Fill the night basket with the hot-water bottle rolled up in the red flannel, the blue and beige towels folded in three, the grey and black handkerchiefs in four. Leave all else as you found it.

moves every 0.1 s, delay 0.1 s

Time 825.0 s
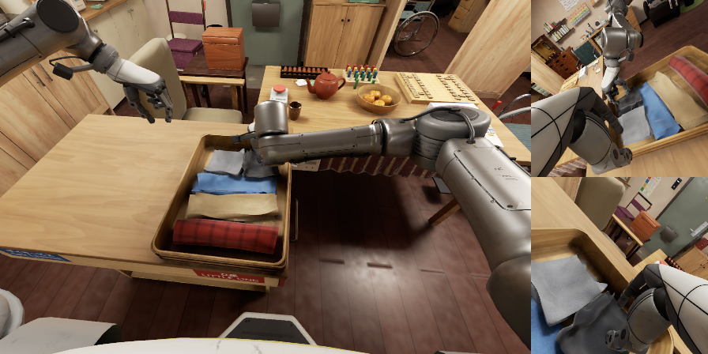C552 R492629377500600500477500597025t514522634i516580635m507547580r489543571e583569325 L427589370500600500401500489014t515471634i516428635m507453580r489457571e362554294

R501506500500504500500
R501507500500504500500
R501507500500503500500
R501506500500503500500
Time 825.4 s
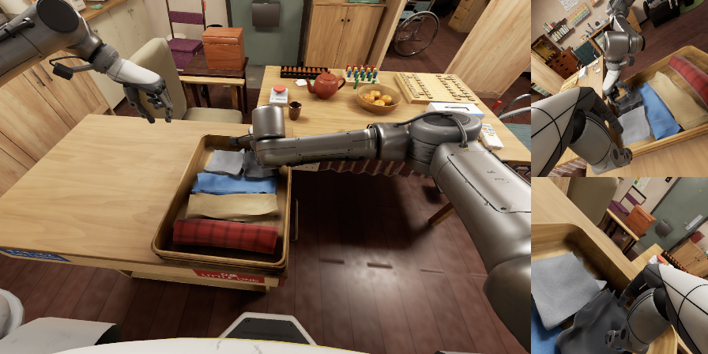C552 R492632378500600499482501598025t514522634i516580635m507547580r489543571e582572325 L427589370500600500401500489014t515471634i516428635m507453580r489457571e362554294

R501506499
R500506499501502500500
R499506499501503500500
R498506499
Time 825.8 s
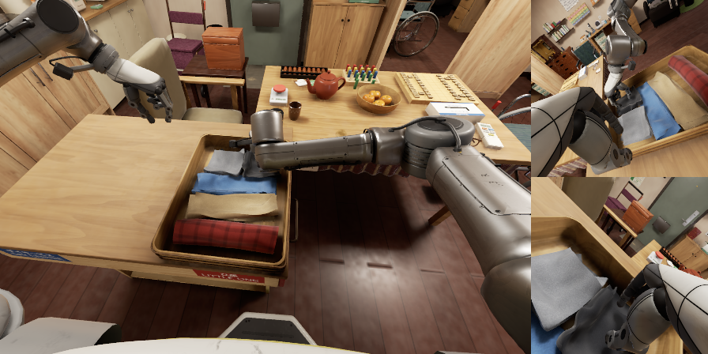C552 R492635378500600500486500599025t514522634i516580635m507547580r489543571e580574325 L427589370500600500401500489014t515471634i516428635m507453580r489457571e362554294

R496504499500502500500
R494502499
R493501500
R494501500e491499502
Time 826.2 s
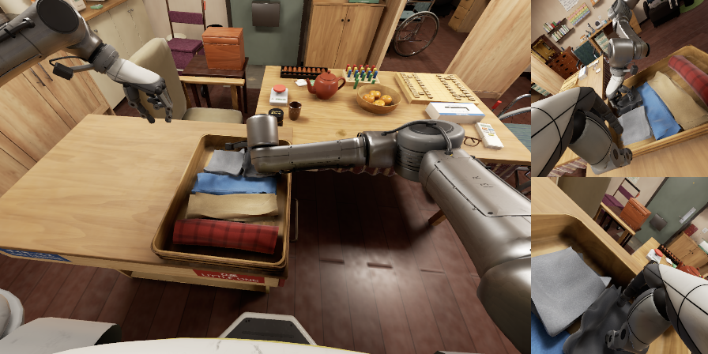C552 R489637378500600500488500599025t514522634i516580635m507547580r489543571e577576325 L427589370500600500401500489014t515471634i516428635m507453580r489457571e362554294

R494501499
R494501499
R494501500
R495501500
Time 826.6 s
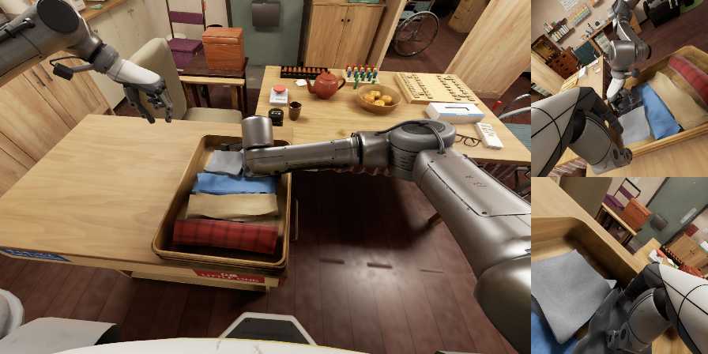C552 R486639379500600500488500599025t514522634i516580635m507547580r489543571e574576326 L427590370500600500401500489014t515471634i516428635m507453580r489457571e362554294

R496502499
R497502499
R498501499
R499501499
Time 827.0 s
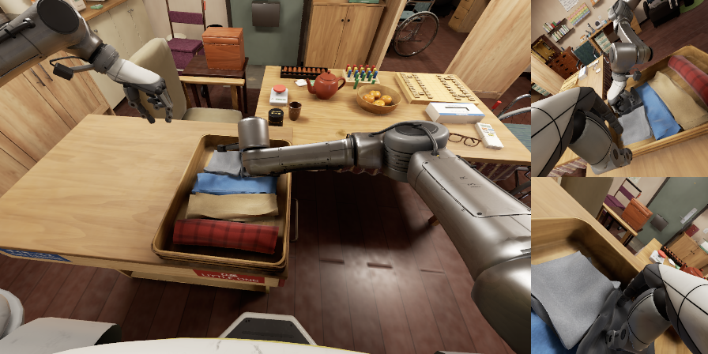C552 R484640379500600500488500599025t514522634i516579635m507547580r489543571e572577326 L427589370500600500401500489014t515471634i516428635m507453580r489457571e362554294

hold
hold
Ri500500501
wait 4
R502502499
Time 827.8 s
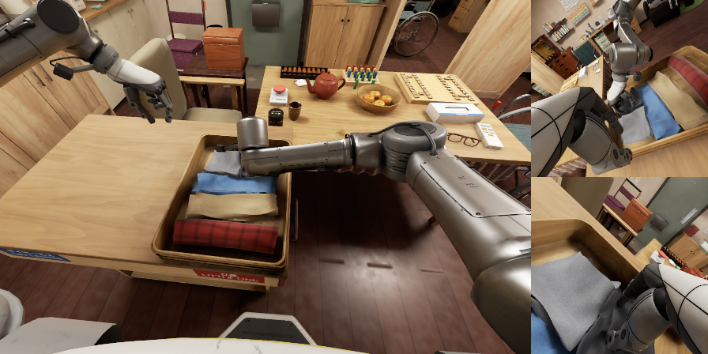C552 R484640379500600500488500599025t514522634i516579636m507547580r489543571e572577326 L427590370500600500401500489014t515471634i516428635m507453580r489457571e362554294

R504502498t500501500
R505502498i499501500
R506502499i499501499
R507502499501501500500
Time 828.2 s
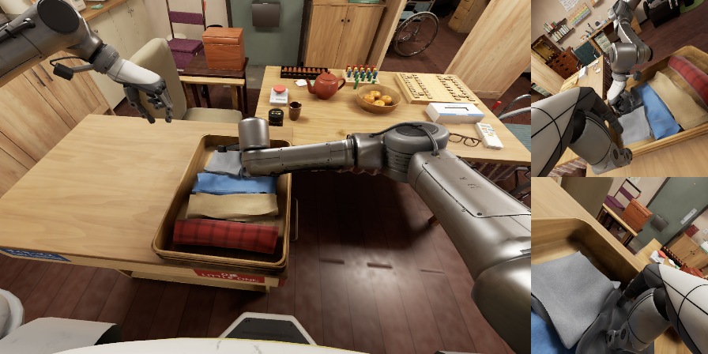C552 R485640379500600500488500599025t514523634i516579636m507547580r489543571e573577326 L427590370500600500401500489014t515471634i516428635m507453580r489457571e363554295

R508502498
R508502498t500499500
R507502499
R507503499i501499500
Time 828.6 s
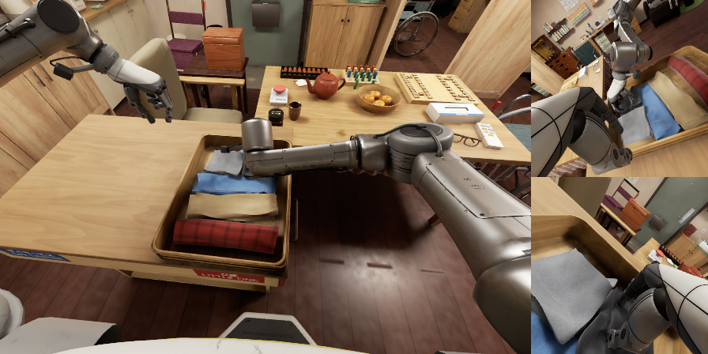C552 R487640379500600501489499599024t514523634i516580635m507547580r489543571e575577325 L427589370500600500401500489014t515471634i516428635m507453580r489457571e363554295

R507503498t500498500
R508503498501500501500
R507503499t500497500
R507503499t499496501
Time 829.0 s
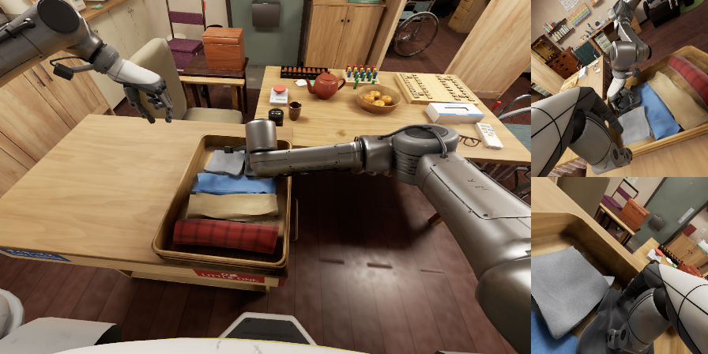C552 R489640379499600501489499599024t514523633i517580635m507547580r489543571e578578325 L427589370500600500401500489014t515471634i516428635m507453580r489457571e363554295

R507503499i499500501
R506503498
R505503498
hold
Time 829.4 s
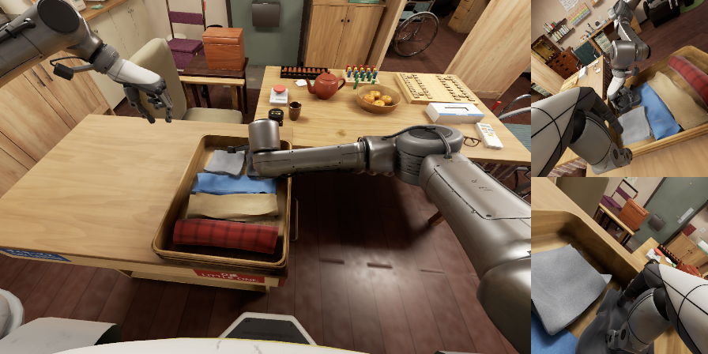C552 R491640379499600501489499599025t514523634i516580636m507547580r489543571e579578324 L427590370500600500401500489014t515471634i516428635m507453580r489457571e363554295

R503504499t499496501
R503504499i500500499e498499501
hold
Ri500500499
